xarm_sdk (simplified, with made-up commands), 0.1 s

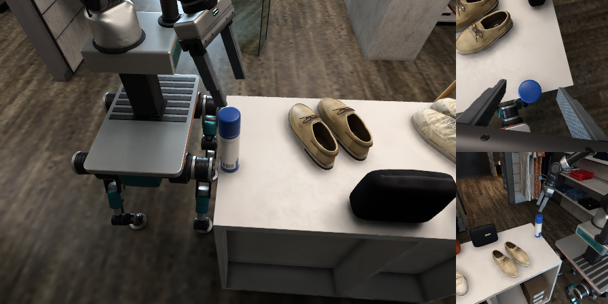R 313 355 297, 12 30 -95, 93 -36 0, 88. Camera 777 387 679, -60 -5 -79, -7 100 -1
arm.set_servo_cartesian([312.7, 355.2, 297.0, 179.9, -19.0, 68.8])
arm.set_gripper_position(584)

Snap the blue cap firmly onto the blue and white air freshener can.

finish()
